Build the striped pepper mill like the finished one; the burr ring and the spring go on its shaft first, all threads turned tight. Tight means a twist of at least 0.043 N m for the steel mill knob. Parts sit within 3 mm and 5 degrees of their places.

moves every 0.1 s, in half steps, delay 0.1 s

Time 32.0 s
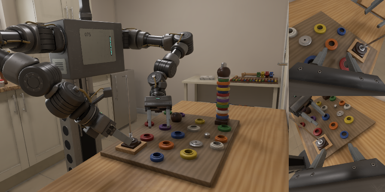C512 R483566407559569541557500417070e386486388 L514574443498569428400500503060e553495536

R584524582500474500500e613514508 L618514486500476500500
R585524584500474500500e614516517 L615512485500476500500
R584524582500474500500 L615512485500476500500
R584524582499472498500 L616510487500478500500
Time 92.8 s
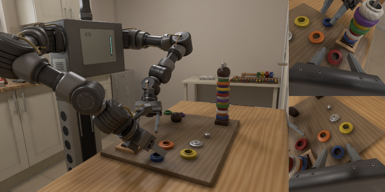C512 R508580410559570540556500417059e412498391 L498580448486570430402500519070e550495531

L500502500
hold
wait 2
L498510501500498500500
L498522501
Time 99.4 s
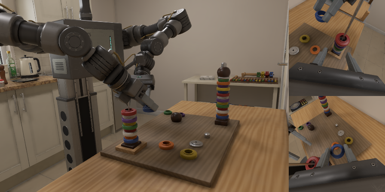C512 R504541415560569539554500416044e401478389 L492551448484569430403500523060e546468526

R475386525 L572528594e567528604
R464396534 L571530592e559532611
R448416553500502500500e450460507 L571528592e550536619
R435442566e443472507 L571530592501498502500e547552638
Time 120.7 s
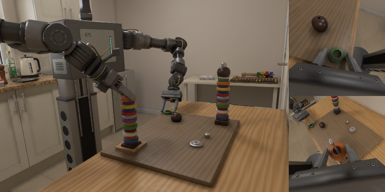C512 R486539433561569538553500415060e385478388 L528585528469570436410500543053e559498622

L500500500500500500460
L499484498500500500490
L497458495500500500490
L492430479500498500490
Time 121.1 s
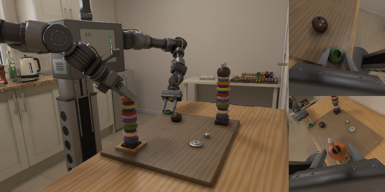C512 R486540433561570538552500415070e385478388 L528583527469570436410500543044e559498622

L482420459500496500500
L475424447500496500500e517470463
R500500500 L474440446500496500500e520476452
L481462458e517482459
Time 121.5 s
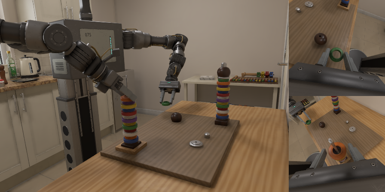C512 R486539433561570538553500415070e385478388 L525569520470570435409500541044e560492620

hold
L497496495498500501500
hold
hold
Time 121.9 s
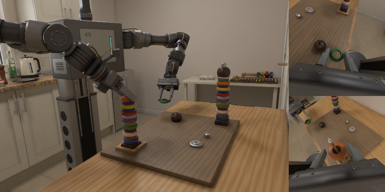C512 R486540433561570538553500415070e385478388 L523566516471569434409500541044e562490615

R475492482 L490482476500498500500
R451488462500500500494 L478464450500496500500
R441494431 L465446425
R452510410 L459440415501494497500e524464394
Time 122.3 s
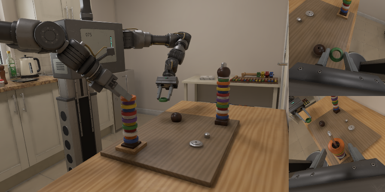C512 R480538429561570538553500415066e379477389 L520561510471569434408499539044e564489610

R479528398 L459436410e518452381
R505542401 L460436409500494500500e510444376
R518546416 L461438411498494501500e500440378
R520534434 L460436409498494501500e490436377
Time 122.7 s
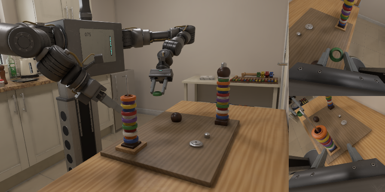C512 R477544410561569538553500415064e372480390 L512549492474570433407500536044e567481588

R512520462 L459434410500494500500
L457434411500494500500
L457434411500494500500
R500500500 L460436412500494500500
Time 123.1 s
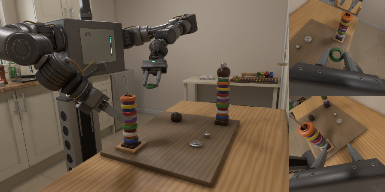C512 R479547403561569538553500415064e376481389 L504536474477570432405500532044e564468565

R500500500 L461434411500492500500e448430408
L460436412e442432414
L456438410499494498500
L457440407499494498500
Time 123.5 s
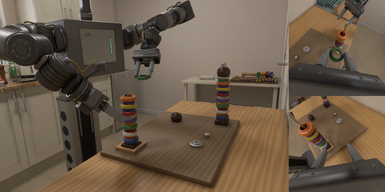C512 R479547403561570538553500415064e376481389 L496524457480570431404500528044e555454547

L456452405499494498500
L457464404498494501500
L460480412
L469494430498496501500e449498444
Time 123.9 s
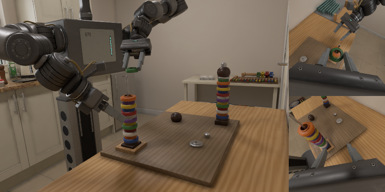C512 R479547403561570538553500415064e376481389 L487515438483570430403500524044e542447531

L482500459e467498466
Le487500487
hold
L502500503500500500500
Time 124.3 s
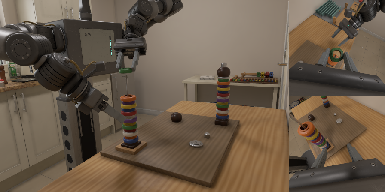C512 R479547403561569538553500415064e376481389 L484515430483569430403500523044e535447523

hold
L499514498
L500538500
L501562502
